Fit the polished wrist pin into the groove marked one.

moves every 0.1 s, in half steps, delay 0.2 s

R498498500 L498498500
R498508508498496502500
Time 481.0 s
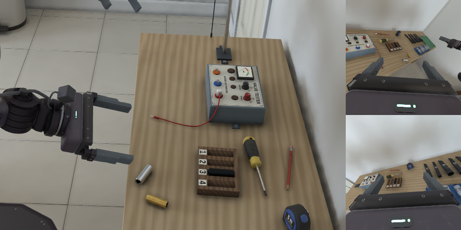C539 R490684461592535517508527404110e376709428 L479684588551544426438460433110e393697673

R499522522494488504493
R502538540490480505500
R505554554486474507489
R505564560483468509500 L498500502
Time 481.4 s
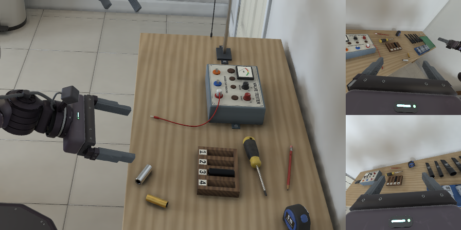C539 R490687464590538522513524404103e376709428 L479684588551544426438459433110e393697673

R505566560483468511489
R503566560483468511500
R503566560483466509489
R503564558483468509500
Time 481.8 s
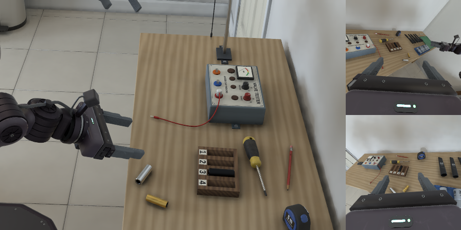C539 R492702477580548536534514407081e378705426 L479684588551544426438459433110e393697673

R503562554483470509500
R501560550483470509489
R500558544485472509500e556490501
R502558542485474509489e563540521
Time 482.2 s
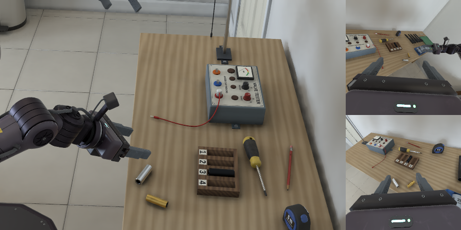C539 R493717490565559547555506417063e385694420 L479684588551544427438459432110e393697673

R501562548485470509500e568554532
R501566550483468509497
R501570550483468509500
R504570546483468509500
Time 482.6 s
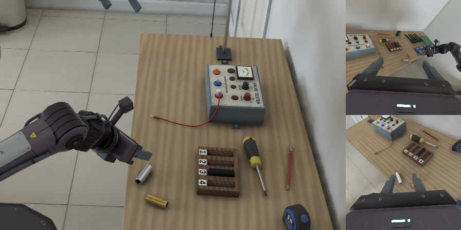C539 R494733502547571553574501433044e402700425 L479685588551544427438459432110e393697673

R502562536485472509500
R501552526488478507500
R499540518490484505500e537504524
R499528510492488504500e527492511
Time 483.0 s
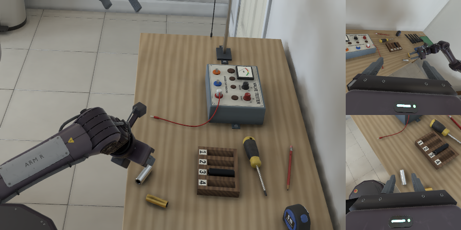C539 R496747510530579553587500450044e414706434 L480685589551544427438459432110e393697673

R500514504496494502500e516492505
hold
hold
hold
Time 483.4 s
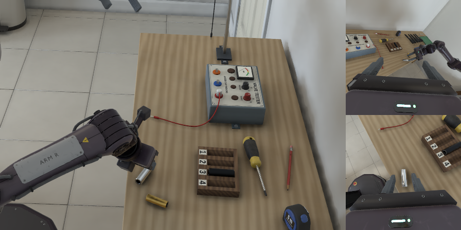C539 R496751512526582551589500455044e418705435 L479685589551544426438459433110e393697673

hold
hold
hold
R496496498
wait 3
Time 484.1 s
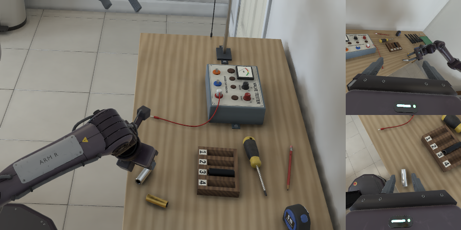C539 R496751512526582551589500455044e418705435 L479685588551544426438459433110e393697673

R502518504
R506536508
R504538508
R500532504
R498524500
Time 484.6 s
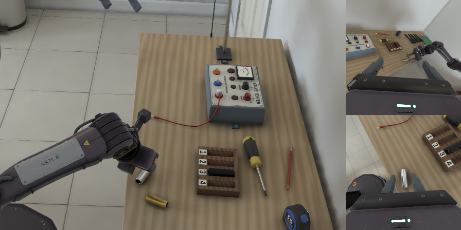C539 R496755513526582551589500455044e418706436 L479684588551544426438459433110e393697673

R498516500
hold
R498502500
R498500500502500500460
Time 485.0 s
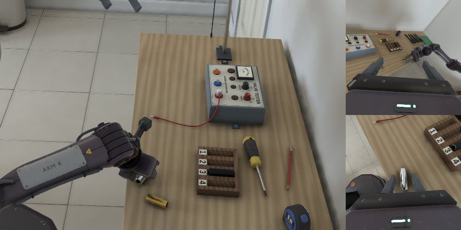C539 R497761513526582551589500455044e417708437 L479684588551544426438459433110e393697673

R498498500502500500460
R498498498500500500460
hold
R498500500500500500468
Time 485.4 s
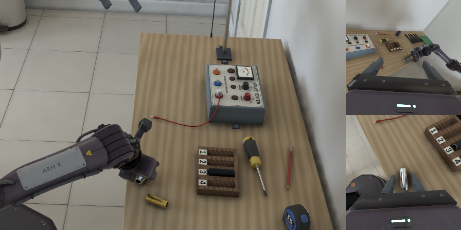C539 R497761513526581552589500455039e417708437 L479685588551544426438459433110e393697673

hold
R498498500
hold
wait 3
R500486500
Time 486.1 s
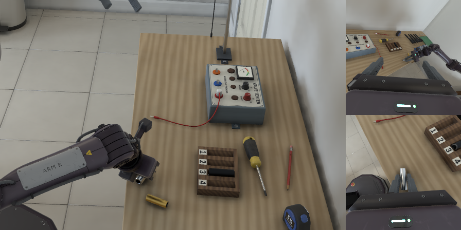C539 R497761513526582552589500455019e417708437 L479685588551544426438459433110e393697673

R502470500500504500500
R510456503500516500500
R520448507500528500500
R531452514500534498500
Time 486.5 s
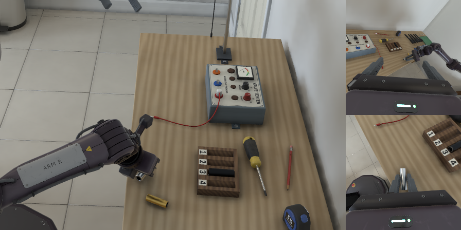C539 R498756514528582550587501450019e418707437 L479685588551544426438459433110e393697673

R543464518500534498500
R549474523500534500500
R551478523500536500500
R551484523500536500500
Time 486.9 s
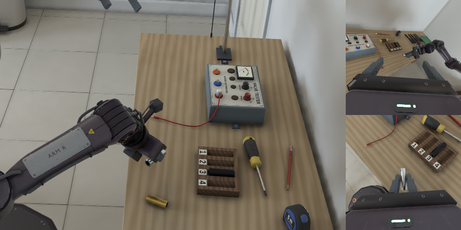C539 R506748517539581543573500432019e422707440 L479684588551544426438459433110e393697673

R553488523500534500500
R553490523498534498500
R553494521498536498500
R553496521500536500500
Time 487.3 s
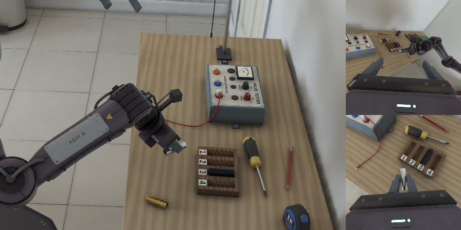C539 R519745523550582529549500413019e434708452 L479685589551544426438459433110e393697673

R551498521500536500500
R551502521500534498500
R551506521500534498500
R549510519500536498500
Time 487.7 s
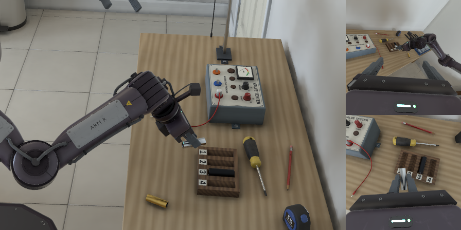C539 R532745528556582514524500403019e442707464 L479685589551544426438459433110e393697673

R545516516500534500500
R534520510500526500500
R520518503500520498500
R508510498
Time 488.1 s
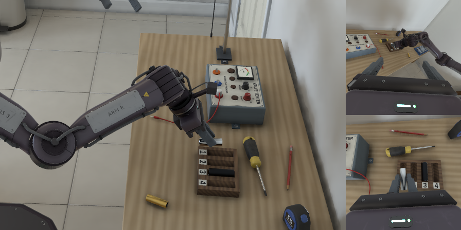C539 R542749531557582500500500400019e448704476 L480685589551544426438459433110e393697673

hold
hold
R496498498500500500500
hold
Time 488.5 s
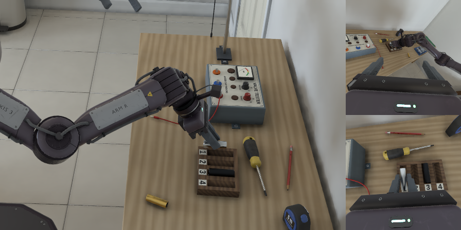C539 R543751531558582497495500400019e448704477 L479685589551544426438459433110e393697673

hold
R510504499
R522512497
R520516499502502500500
R510518499
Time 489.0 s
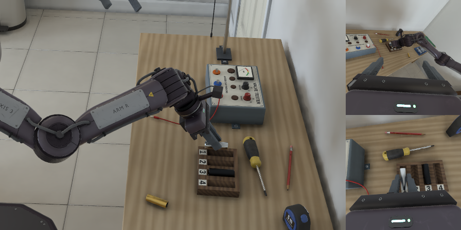C539 R545752531557582497495500400019e448704478 L479685589551544426438459433110e393697673

R504516498
R500512496
R498510498
R496508498
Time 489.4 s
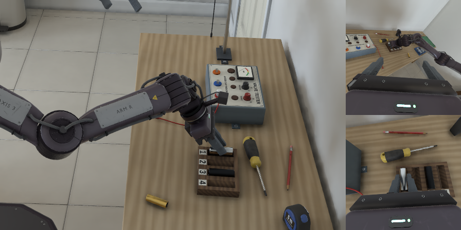C539 R548756531557582497494500400019e449703480 L479685589551544426438459433110e393697673

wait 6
L496498498
hold
hold
R496500498500500500511
hold
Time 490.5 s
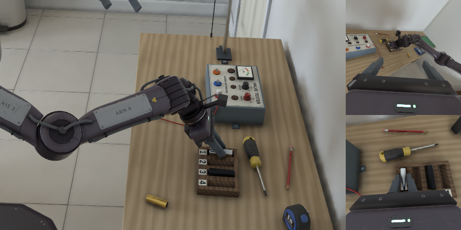C539 R548757531558582497494500400019e449703480 L479684589551544426438459433110e393697673

hold
hold
R498496496
R496478496
R492454498500500500536e502498502
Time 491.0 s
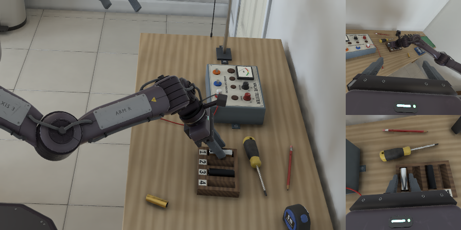C539 R548757531558582497494500400030e449704480 L479684589551544426438459433110e393697673

R478428497
R462412496500500500540
R448410493500500500540
R440422495500500500537
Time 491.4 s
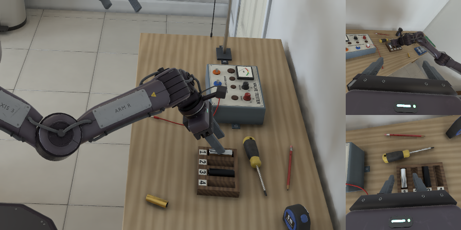C539 R545746531558582497494500400066e449704478 L479685589551544426438459433110e393697673

R452442495e492524536
R468458504500498498500e474554569
R476476499500500500500e457568586
R483494489500504504500e469542556
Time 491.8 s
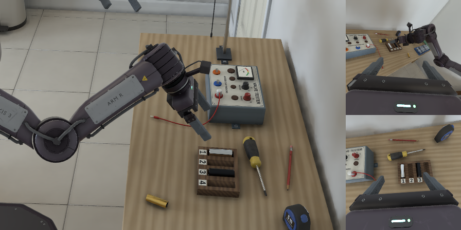C539 R535732530558581497495500400110e447707482 L479684589551544426438459433110e393697673

Re489510515
R496498496498500500500
hold
hold
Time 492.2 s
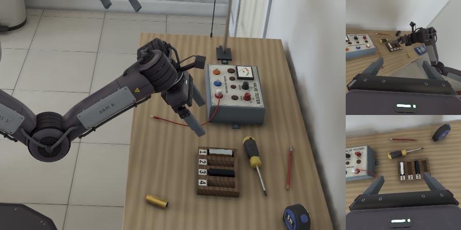C539 R532729530557582497494501400110e441717494 L479684589551544426438459433110e393697673

R496498500
hold
hold
hold
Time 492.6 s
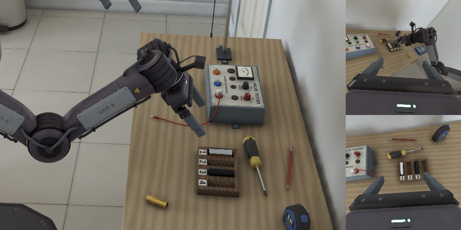C539 R532729530558582497494500400110e441717494 L479685589551544426438459433110e393697673

hold
hold
hold
hold
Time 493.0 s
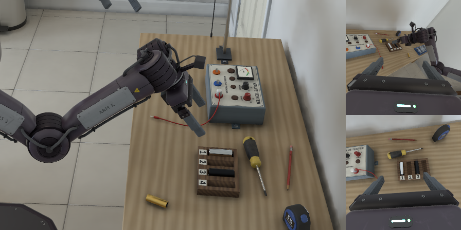C539 R532729530558582497494500400110e441717494 L479685589551544426438459433110e393697673

hold
hold
hold
hold
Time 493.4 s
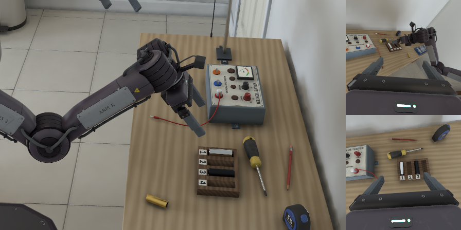C539 R532729530558582497494500400110e441717494 L479684589551544426438459433110e393697673

done
